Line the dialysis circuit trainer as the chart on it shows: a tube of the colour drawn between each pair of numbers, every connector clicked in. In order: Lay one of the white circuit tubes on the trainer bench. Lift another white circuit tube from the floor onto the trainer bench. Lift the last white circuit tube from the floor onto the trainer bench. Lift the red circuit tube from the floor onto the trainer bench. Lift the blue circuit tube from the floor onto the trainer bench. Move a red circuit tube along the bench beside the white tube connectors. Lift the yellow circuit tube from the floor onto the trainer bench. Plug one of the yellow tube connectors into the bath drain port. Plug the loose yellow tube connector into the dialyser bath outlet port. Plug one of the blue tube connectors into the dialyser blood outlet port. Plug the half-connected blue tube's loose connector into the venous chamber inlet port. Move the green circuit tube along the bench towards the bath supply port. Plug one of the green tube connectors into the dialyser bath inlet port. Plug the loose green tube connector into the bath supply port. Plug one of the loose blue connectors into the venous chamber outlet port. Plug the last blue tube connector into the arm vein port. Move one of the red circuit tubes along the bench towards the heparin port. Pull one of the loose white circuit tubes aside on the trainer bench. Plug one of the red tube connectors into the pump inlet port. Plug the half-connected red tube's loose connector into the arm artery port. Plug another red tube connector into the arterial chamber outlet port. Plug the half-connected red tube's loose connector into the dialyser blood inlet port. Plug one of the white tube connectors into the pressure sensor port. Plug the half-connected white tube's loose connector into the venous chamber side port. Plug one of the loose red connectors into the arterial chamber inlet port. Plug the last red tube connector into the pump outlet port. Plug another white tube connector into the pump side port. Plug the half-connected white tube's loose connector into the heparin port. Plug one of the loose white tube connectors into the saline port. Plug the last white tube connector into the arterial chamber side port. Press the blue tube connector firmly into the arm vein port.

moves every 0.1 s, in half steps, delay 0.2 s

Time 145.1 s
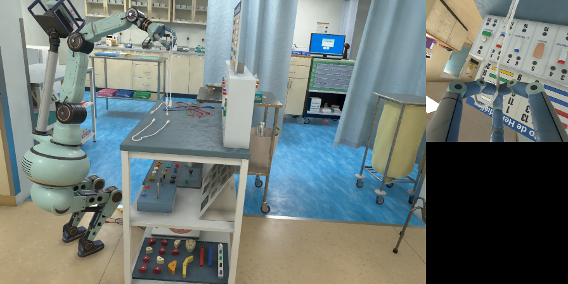C519 R454520653581545462546491588000t500491632i506505633m496504632e325527694

R498532520497492508500
R499536526496490509500
R499542529495488511500
R500546532495486511500
R499548536495484514500
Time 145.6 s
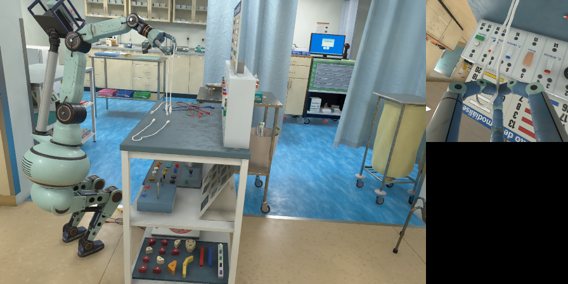C519 R453529660580550467539498592000t500491632i506505633m496504633e322527695

R501552540493484517500
R502554543492482519500
R502556546492480519500
R502556546492480519500
R502554546492480519500
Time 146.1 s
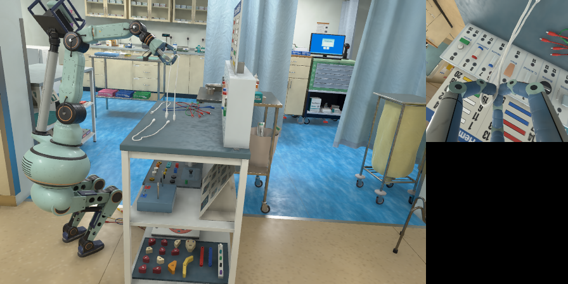C519 R453544671577559476523509597000t500491632i506505633m496504633e320527694

R502556546492478519500
R502552546492478519500
R502552546492478519500
R502552546492478519500
R501552547492478519500
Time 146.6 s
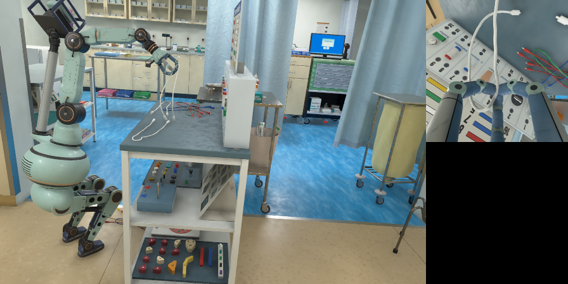C519 R453559684570570485501520598000t500491632i506505633m496504633e323527693

R501550550492476519500
R501550550492476519500
R501550547492476519500
R500550549490476517500
R500550549490476517500
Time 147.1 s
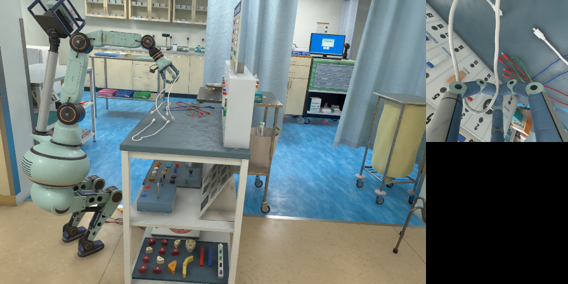C519 R453573697559580492476527593000t500491632i506505633m496504633e329527692

R499548550493476517500
R499546550493476517500
R497546552493474517500
R499546550493474517500
R496546551493476517500
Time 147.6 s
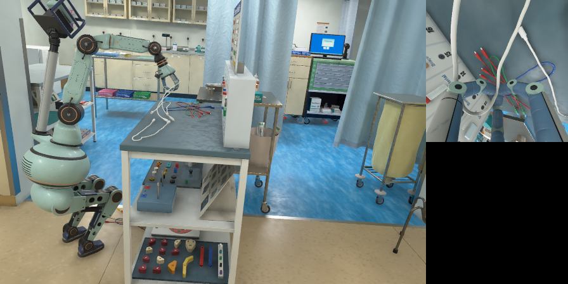C519 R452586711547588497452529583000t500491632i506505633m496504633e337529694

R496546554493476517500
R493546554493474517500
R495544553493476517500
R493542554493476517500
R493538551494478515500
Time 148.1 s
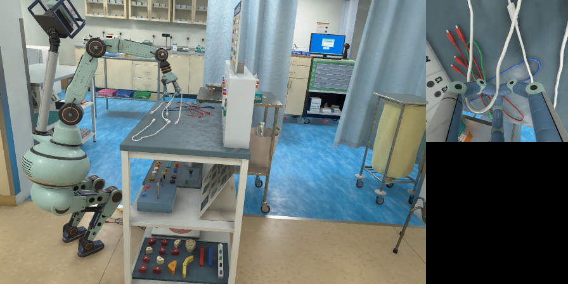C519 R450598725533594499430525567000t500491632i506505633m496504633e347533698

R494536547495480514500
R493532544496482512500
R494528543496484512500
R494524540497486510500
R495522535497488508500
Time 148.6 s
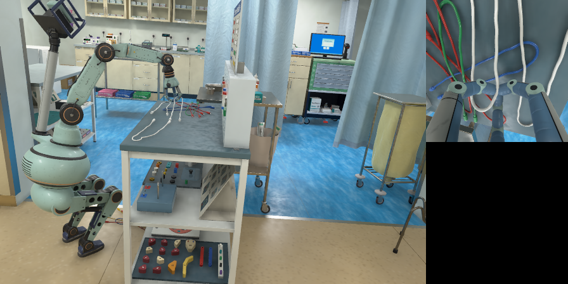C519 R448608738521598499416519552000t500491632i506505633m496504633e356539703

R494518533497490508500
R495514528498492506500
R497512522498494506500
R496506517499496504500
R498504513500498503500
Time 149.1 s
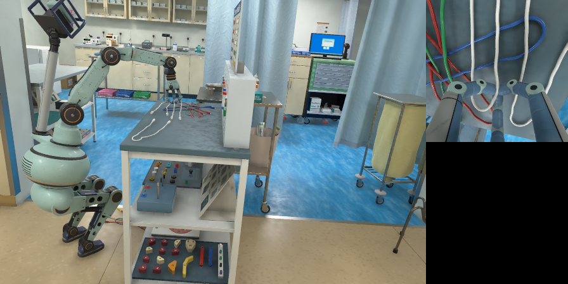C519 R446612746514599497411514543000t500491632i506505633m496504633e360543707

R500502507
hold
hold
hold
hold
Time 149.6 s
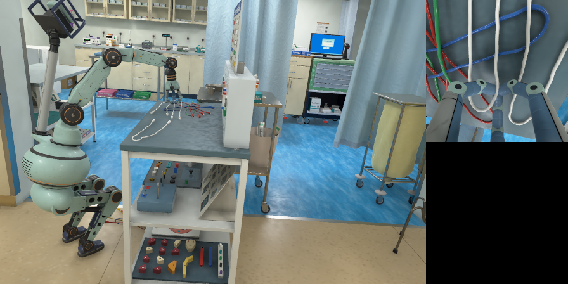C519 R446613748513599498410513543000t500491632i506505633m496504633e361544708

hold
hold
Rt500503499i496496499m504496499
Rt500492504i507503505m493502505
hold
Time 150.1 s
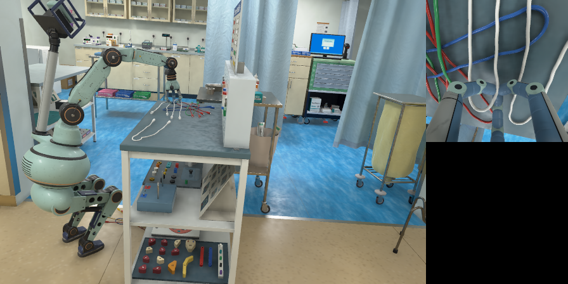C519 R446613748513599498410513543000t500491632i506505633m496504633e361544708

Rt500493503i507503505m493503505
Rt500493502i507504504m493504504
Rt500493502i507504504m493504504
Rt500493501i508504503m493504503
Rt500494501i508504503m492504503
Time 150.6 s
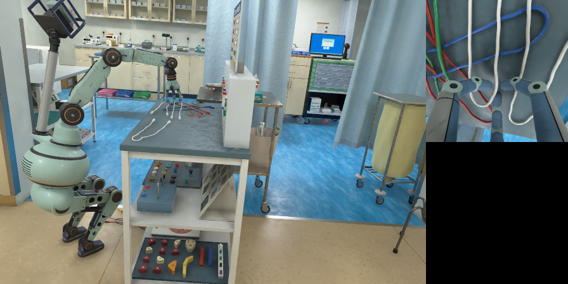C519 R446613748513599498410513543020t500480637i516509640m486508640e361544708

Rt500494500i508504503m492505503
Rt500496501i508505503m492505503
Rt500495503i508505503m492505503
Rt500496504i508505502m492505502
Rt500496504i507504502m492505502
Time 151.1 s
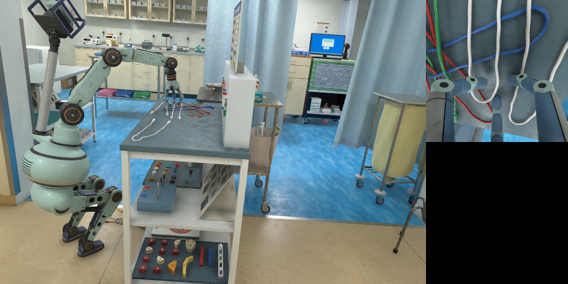C519 R446613748513599498410513543043t500472639i527516645m475514644e361544708

R497494500t500496504m493504502
R496478502t500495503
R494458501t500495503
R492440501t500494503
R492436501t500496502
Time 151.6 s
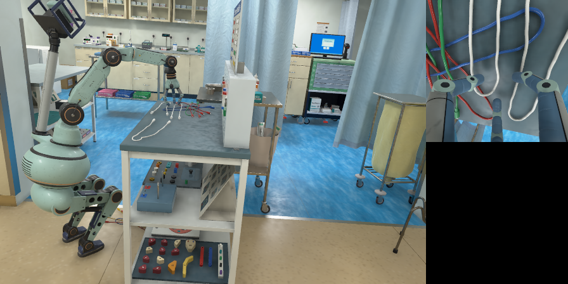C519 R445610748513599498411513543059t500465644i534519647m467519647e361544708

R494450501
R497468500
R497486500
hold
R500500500
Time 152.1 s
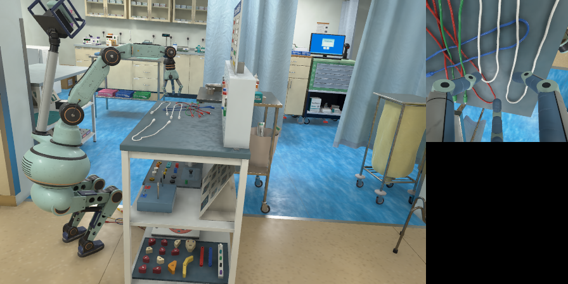C519 R444597748513599498411513543062t500461646i534520647m466520647e360543707

hold
R495498504t500502494i495497488m505497487
R481494509502504501500t500506490i494496486m506496486
R461490517502508501500t500508487i494497488m506497488
R439486523502510504500t500509491i493496495m507496495
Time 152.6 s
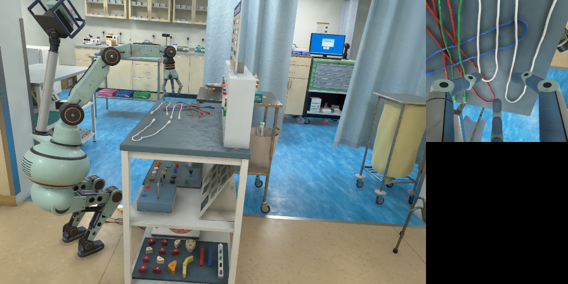C519 R442596749513599498411512544053t500463642i529517638m471517638e359542707

R419486531504514505500i491495498m509495498
R399490536505520506500i490494499m510494499
R385500538507524507500t500503500i495497500m505497500
R379518536509526509500t500505500i496497500m504497500
R384542533506530509500t500507500i498499500
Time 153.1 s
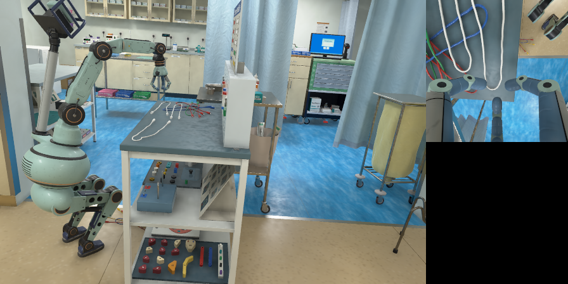C519 R422594756510600500417508556032t500472633i519511632m481511633e348536705

R394566525505534511500i498499500m502499500
R407588520505534511500t500504500
R422604513503536510500t500501499i498499499m503499499
R438614508503536507500t500504497i493496496m507496496
R450624504501534506500t500502499i498498499m502499499
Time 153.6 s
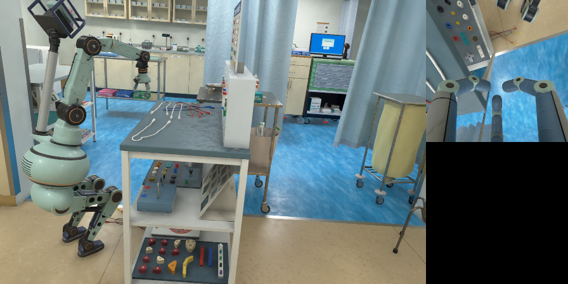C519 R391613763503600502440500580022t500480633i516509633m484509633e334530698

R460626501501532506500t500501501i501501501m498501501
R468630500501532506500i504502502
R475632497500532503500
R483630496499530502500
R487632494500530500500
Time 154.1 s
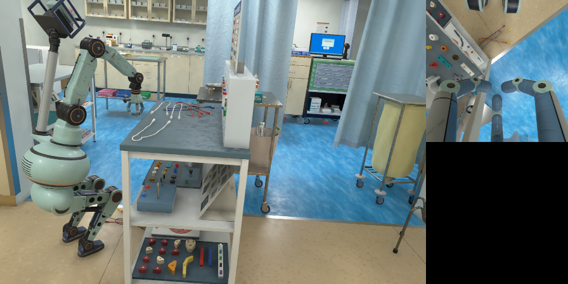C519 R381648764499600502467498594020t500481633i515509632m485509633e340533706

R490634493502530501500
R494632491502530501500
R498634489500528500500
R501636488500528500500
R504632488500526500500
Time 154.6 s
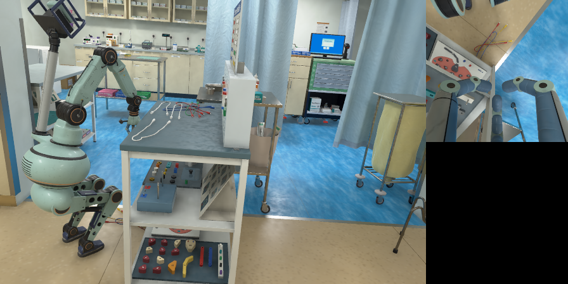C519 R378685761499600501495499600021t500481633i516509632m484509633e353547723

R505634486500526500500
R504634483500524497500
R507634483500524497500
R508636481501524498500
R509632480501522498500
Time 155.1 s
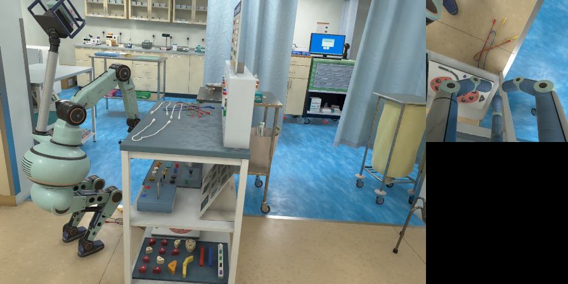C519 R379721757499600500519500598021t500481633i516509632m484509633e367574740

R511632478501522498500
R512632476500522497500
R512634472500520497500
R511632471501518498500
R509632470501518498500
